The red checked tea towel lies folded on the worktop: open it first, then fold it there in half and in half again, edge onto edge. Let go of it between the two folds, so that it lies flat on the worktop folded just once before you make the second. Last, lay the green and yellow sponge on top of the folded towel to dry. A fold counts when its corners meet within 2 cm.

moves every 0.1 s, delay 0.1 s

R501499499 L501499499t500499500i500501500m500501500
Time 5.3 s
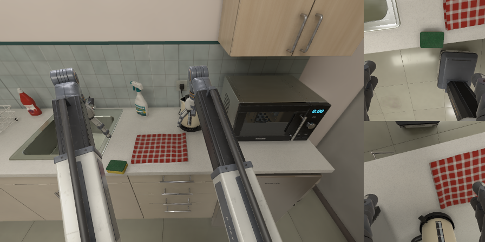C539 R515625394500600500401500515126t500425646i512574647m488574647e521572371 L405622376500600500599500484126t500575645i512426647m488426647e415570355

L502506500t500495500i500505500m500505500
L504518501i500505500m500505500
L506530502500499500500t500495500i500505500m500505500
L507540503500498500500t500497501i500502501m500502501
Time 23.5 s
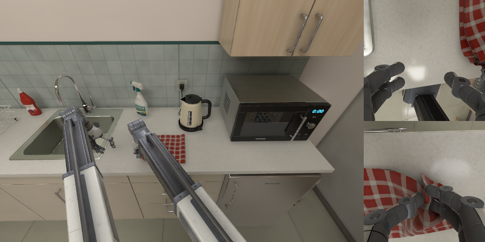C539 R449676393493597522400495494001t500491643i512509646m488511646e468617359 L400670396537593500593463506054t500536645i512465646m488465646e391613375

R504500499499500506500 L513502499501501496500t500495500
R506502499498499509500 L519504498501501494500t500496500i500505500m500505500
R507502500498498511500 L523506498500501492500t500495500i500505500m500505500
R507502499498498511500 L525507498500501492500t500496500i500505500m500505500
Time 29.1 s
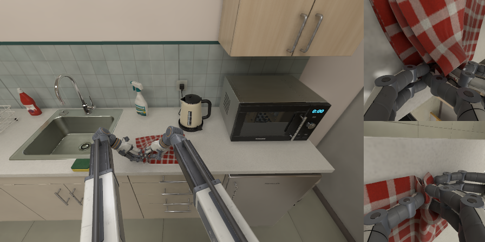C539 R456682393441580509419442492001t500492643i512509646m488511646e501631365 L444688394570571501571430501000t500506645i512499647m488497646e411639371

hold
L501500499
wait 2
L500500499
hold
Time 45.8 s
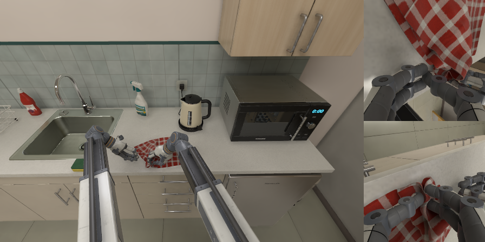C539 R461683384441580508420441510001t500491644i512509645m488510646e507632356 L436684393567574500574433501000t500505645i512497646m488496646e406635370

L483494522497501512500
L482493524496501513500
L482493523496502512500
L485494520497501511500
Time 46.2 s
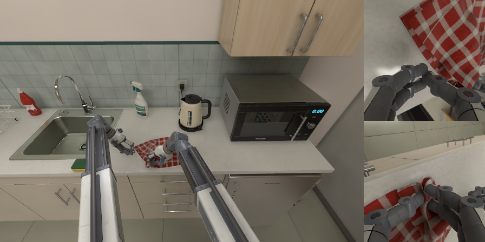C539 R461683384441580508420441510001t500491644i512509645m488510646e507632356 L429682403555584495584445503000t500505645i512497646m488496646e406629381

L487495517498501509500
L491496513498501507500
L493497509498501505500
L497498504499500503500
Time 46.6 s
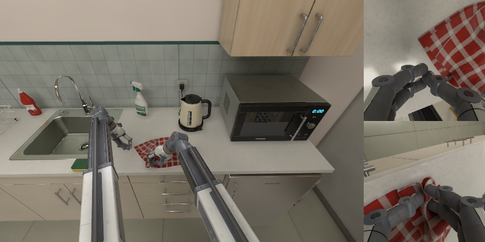C539 R461683384441580508420441510001t500491644i512509645m488510646e507632356 L423681410544589490590456503000t500505645i512497646m488496646e406625391

hold
hold
hold
hold
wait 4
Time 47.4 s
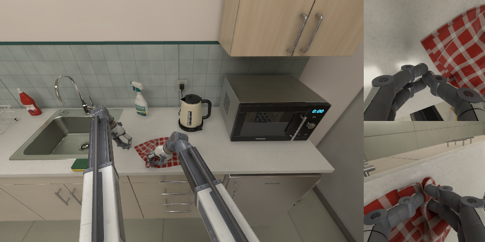C539 R461683384441580508420441510001t500491644i512509645m488510646e507632356 L422681410543590490590457503000t500505645i512497646m488496646e406624393

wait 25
L507500495
L514502491499500500500
L520504487498501499500
L524505485497501498500
L525506485497501498500
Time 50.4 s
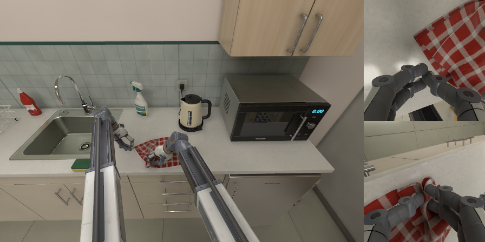C539 R461683384441580508420441510001t500491644i512509645m488510646e507632356 L427682407543589488590457504000t500505645i512497646m488496646e410625391

L523506486498500499500
L518506489498500499500
L513507492
L508506495
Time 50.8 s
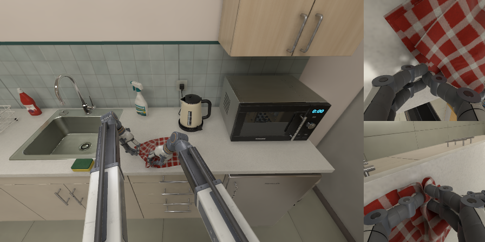C539 R461683384441580508420441510001t500491644i512509645m488510646e506632356 L436685402545588485589455505000t500505645i512497646m488496646e417629387

L504504497
hold
L500500499
hold
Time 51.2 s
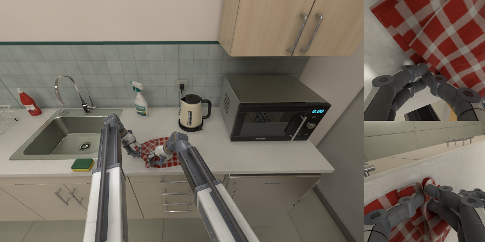C539 R461683384441580508420441510001t500491644i512509645m488510646e507632356 L438688401545588484589455505000t500505645i512497646m488496646e419631387

hold
L501498499
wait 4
L500500499
L500501499
L500502499
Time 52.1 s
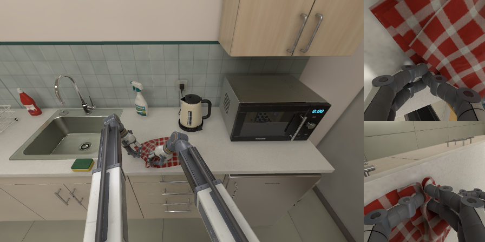C539 R461683384441580508420440510001t500491644i512509645m488510646e507632356 L438688401545588484589455505000t500505645i512497646m488496646e419631387

L501502499
L501502499
L501502499t500496498i500507498m500503499
L500502499t500494497i500507498m500504498
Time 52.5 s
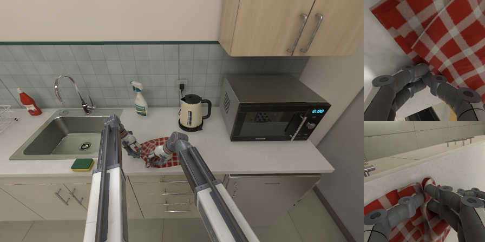C539 R461683384441580508420440510001t500491644i512509645m488510646e507632356 L438690401545588484589455505000t500506645i512497646m488496646e419632387

L501502499
Lm500504499
L501501499
hold
hold
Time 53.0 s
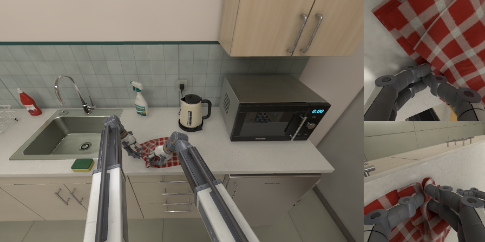C539 R461683384441580508420440510001t500491644i512509645m488510646e506632356 L438690401545588485589455505000t500506645i512501645m488498646e419633387

hold
L501501499
L501502499
hold
hold
hold
L501502499
hold
hold
L502502499
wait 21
R501497498501501500500
R502494496502502500500t500502500i500499500
R503491493504503500500
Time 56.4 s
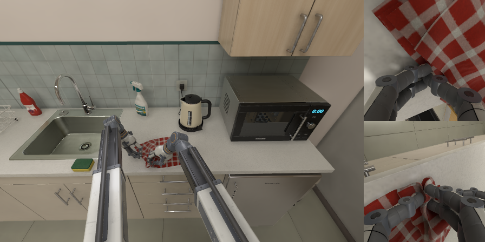C539 R461683384441580509420440510001t500491644i512509645m488510646e507631355 L438690401545588485589455505000t500506645i512501645m488498646e419633387

R503490492504503499500
R504488491505503499500
R504487492505503500500
R504488491505503500500
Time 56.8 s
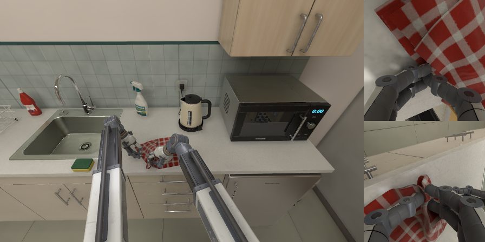C539 R463679381442580516420441510001t500491645i512509646m488510646e507628348 L438690401545588485589455505000t500506645i512501645m488498646e419633387

R503489491505503500500
R503488491505504500500
R504488491505504500500 L501503499
R504489492504503500500 L501502499
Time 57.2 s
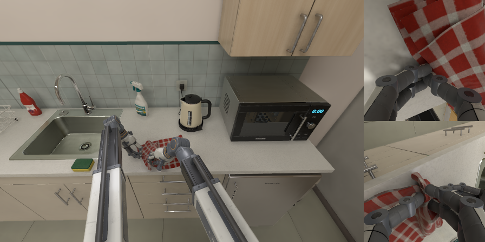C539 R464674378443579525421440509001t500491645i512509646m488510646e509625340 L438690401545588485589455505000t500506645i512502645m488498646e419633387

R503491494503502499500i500499500
R502493496503502499500
R501495496 L501503499
R501497497
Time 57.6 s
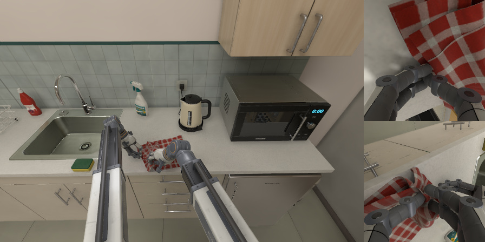C539 R465671376445578531421440509000t500492644i512508646m488509646e509623334 L438690401545588485589455505000t500506645i512502645m488498646e419633387

R501498499 L501502499
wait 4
R500499500
hold
hold
hold
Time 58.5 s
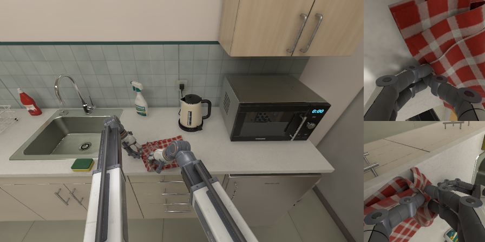C539 R465670376445577531421440509000t500492644i512508646m488509646e509623333 L438690401545588485589455505000t500506645i512502645m488498646e419633387

R501499500
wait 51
R507493503497505499500
R514485506493511497500t500505498i500496499m500495498 Lt500490495i500505498m500505497
R521478510488515495500t500509496i500493497m500491497 Lt500488494i500507497m500507496
R525475512486518494500t500510495i500492496m500490496 Lt500488494m500507496
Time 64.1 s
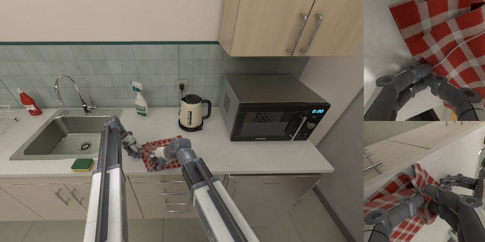C539 R468668377449580532420442518000t500492644i512508646m488509646e510619335 L438690401545588485589455505000t500506645i512502645m488498646e419633387

R527474514485520494500t500510495 Lt500488494
R527474514484520494500i500492497
R528474515485520494500
R529476515486521494500 L501500499
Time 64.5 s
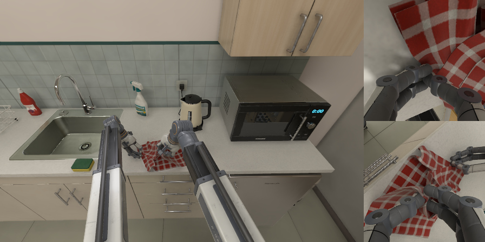C539 R479658382464590525425456550000t500493644i512507645m488507646e510606344 L438691401545588485589455505000t500506645i512502645m488499645e419633387

R531479514487522495500 L502489499
R532482515489523495500 L503475497500500501500i500506497m500506497
R534485514491524496500 L509463490501497505500t500499498i500497499m500496500
R535487514492524497500 L516460480502493510500t500517501i500481501m500484501
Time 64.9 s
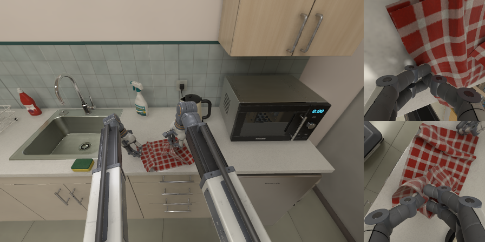C539 R492649389478596516443474578000t500493644i512507645m488507646e514596355 L439686401545588485589455505000t500505644i512501646m488499645e420629386

R536490514493524497500 L525468470503490515500t500525501i500469501m500470501
R536492514495525497500 L530479464504488519500t500529502i500473502m500474502
R536495514496525497500 L529486466504488518500i500479500m500479500
R537496514497525497500 L524490471503490515500m500489500
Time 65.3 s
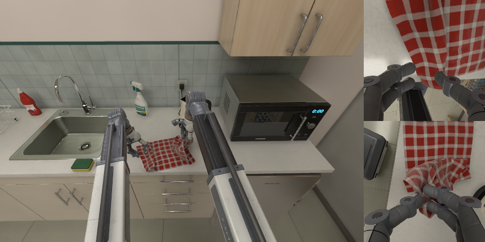C539 R507645395487598513474485595000t500493644i512507645m488507646e521591364 L447674390528596493595474516034t500527646i512476647m488475647e436615370

R537497514497526497500 L518493479502493512500
R536497513497525497500 L513495485502495509500i500497500
R533497512498522497500 L507497492501497504500
R527497510498518498500
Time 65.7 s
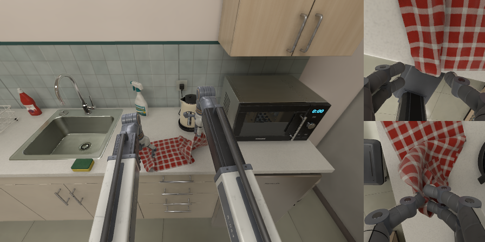C539 R523644401496599511510490599000t500493644i512507645m488506646e529590371 L455671381510600500596491526054t500537646i512465647m488465647e452611356

R520497507499514498500 L500499499
R514498505499510498500
R508498502500506499500
hold
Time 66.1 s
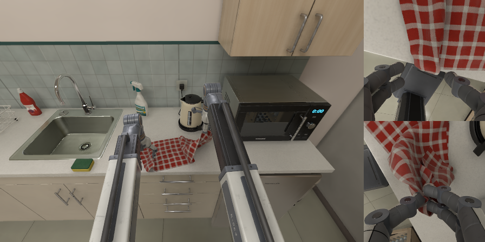C539 R532644405500600509531491595000t500493644i512507645m488506646e534589376 L455670381509600500596491527055t500537646i512465647m488465647e453611356

hold
hold
hold
hold
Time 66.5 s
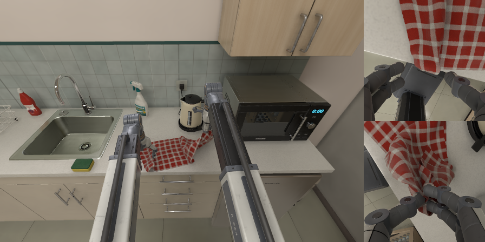C539 R533644406501600509533491594000t500493644i512507645m488506646e535589376 L455671381509600500596491527055t500537646i512465647m488465647e453611356

R499498498
hold
hold
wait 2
L502506499500499502500t500508499i500492500m500492500
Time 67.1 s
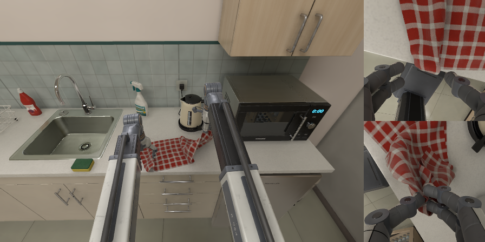C539 R532643405501600509533491594000t500493644i512507645m488506646e535589376 L455671381509600500596491527055t500537646i512465647m488465647e453611356

L504514500500498503500t500509499i500491500m500491500
L505522501500498504500i500492500
L505526502501498504500t500503500
L505525501501498504500
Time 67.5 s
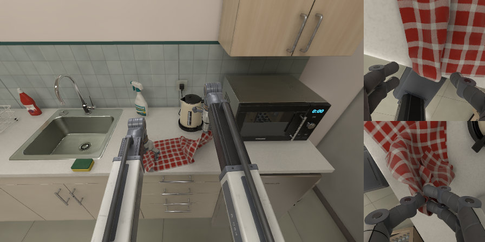C539 R532643405501600509533491594000t500493644i512507645m488506646e535589376 L457678381505600499595496529071t500545645i512457647m488457647e455616356

L505521500500498503500
L504515500500498503500
L502511500
hold
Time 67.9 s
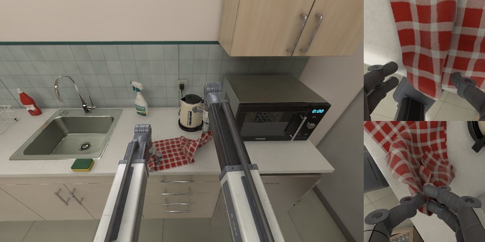C539 R532643405501600509533491594000t500493644i512507645m488506646e535589376 L458686382500600500595500532072t500546645i512456647m488456647e459623357

L501501499
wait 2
Lt500497500i500503500m500502500
L501498500t500496500m500503500
hold
L502499500
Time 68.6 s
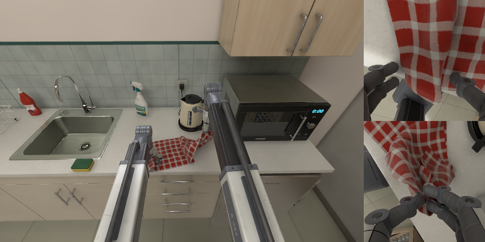C539 R532643405501600509533491594000t500493644i512507645m488506646e535589376 L459688382500600500595500532069t500543645i512457647m488457647e460625357

Lt500493500i500505500m500505500
L501499499t500495500m500505500
L501499499t500495500i500505500m500505500
Lt500495500i500505500m500505500
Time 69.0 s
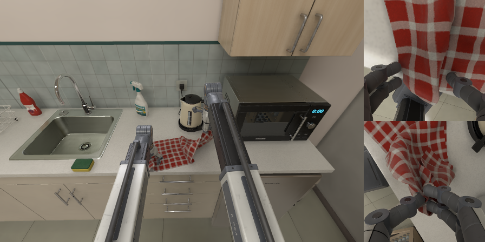C539 R532643405501600509533491594000t500493644i512507645m488506646e535589376 L459688382500600500595500532059t500538645i512461647m488461647e460625357

L502499500t500495500i500505500m500505500
Lt500495500i500505500m500505500
L502499499t500495500i500505500m500505500
Lt500495500i500505500m500505500
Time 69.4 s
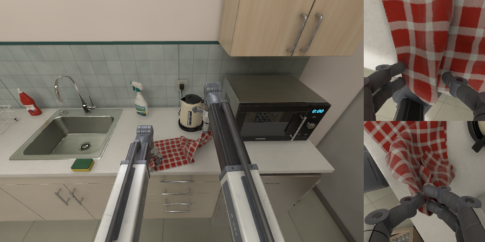C539 R532643405501600509533491594000t500493644i512507645m488506646e535589376 L460688382500600500595500532049t500533645i512467647m488467647e461625357

L501499499t500495500i500505500m500505500
L501499500t500495500i500506500m500505500
Lt500495500i500506500m500505500
L502498500t500495500i500506500m500505500
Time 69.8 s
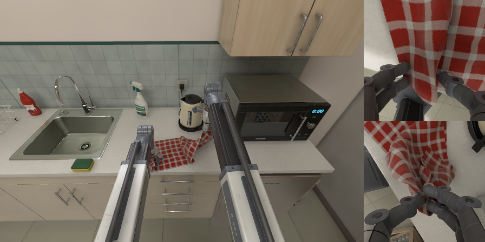C539 R532643405501600509533491594000t500493644i512507645m488506646e535589376 L460688382500600500595500532037t500527645i512472647m488472647e461625357

Lt500495500i500506500m500505500
L502499499t500495500i500506500m500505500
Lt500496500i500506500m500505500
L501499499t500495500i500506500m500505500
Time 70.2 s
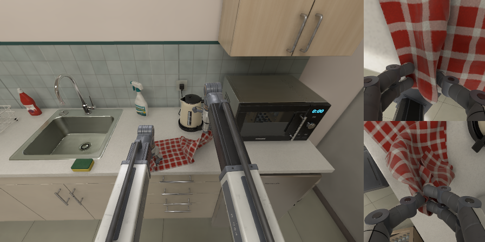C539 R532643405501600509533491594000t500493644i512507645m488506646e535589376 L461688383500600500595500532025t500521645i512479647m488478647e461625357

L501499500t500495500i500506500m500505500
L502499500t500495500i500506500m500505500
Lt500495500i500506500m500505500
Lt500495500i500506500m500505500
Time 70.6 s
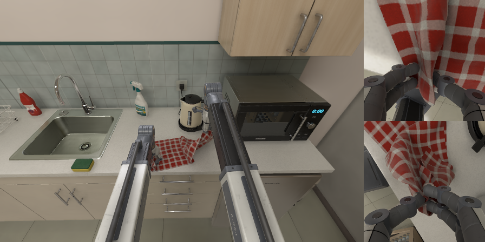C539 R532643405501600509533491594000t500493644i512507645m488506646e535589376 L461688383500600500595500532013t500515645i512486647m488484647e462625358

L501499499t500495500i500506500m500505500
L502499499t500495500i500506499m500505500
L502499500t500495500i500507499m500506500
L502499500t500494500i500508499m500506500
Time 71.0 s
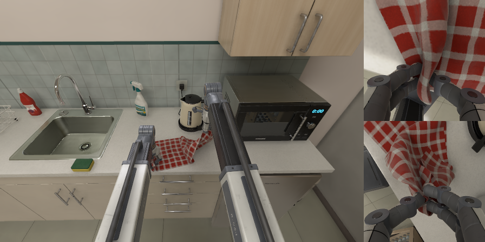C539 R532643405501600509533491594000t500493644i512507645m488506646e535589376 L462688383500600500595500532004t500511646i512491648m488489647e462625358

Lt500498499i500503499m500507499
Lm500508498
Lm500509498
Lt500491497i500508497m500505498
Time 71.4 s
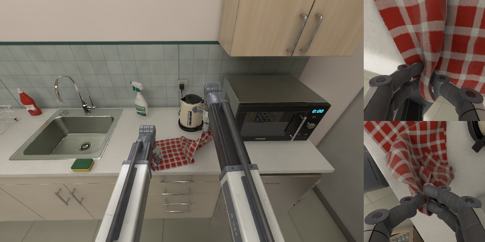C539 R532643405501600509533491594000t500493644i512507645m488506646e535589376 L462688383500600500595500532003t500512647i512491648m488493648e463625358

Lt500486495i500512496m500508496
Lt500481492i500515494m500511494
hold
hold
hold
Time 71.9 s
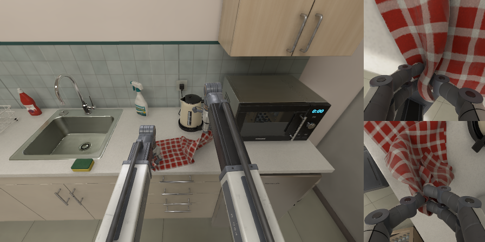C539 R532643405501600509533491594000t500493644i512507645m488506646e535589376 L462688383500600500595500532000t500510647i512492648m488493648e463625358

hold
R502497500500504501500 L493491503501501500500
R504496502501509502500 L486482508502503501500
R505494503502513502500 L480474513502504501500
R505494503503516502500 L476469516502505500500
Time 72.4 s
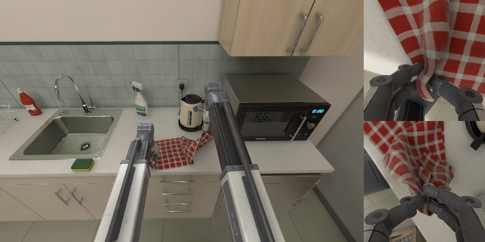C539 R533643406500600509539491592000t500493644i512507645m488506646e536588376 L460685385500600501595500530000t500510647i512492648m488493647e461622359

R506493504503518502500 L474467517503505500500
R506493504503518503500 L473467518503505500500
R507493506503518503500 L474467518503505501500
R506493507503517503500 L475467520504505501500
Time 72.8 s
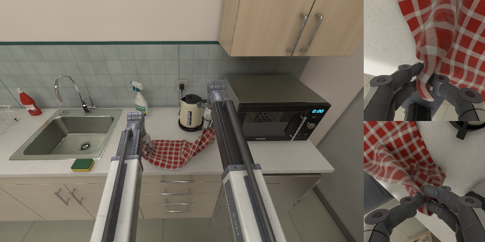C539 R535641408499599513560490579000t500493644i512507645m488506646e538587376 L449672392500600505597499523000t500510647i512492648m488493647e452612364

R506493509504517503500 L476468521504505501500
R506492511505517504500 L477469523504505501500
R506492514505517504500 L478470524505505501500
R506492516505517504500 L479472525505504501500
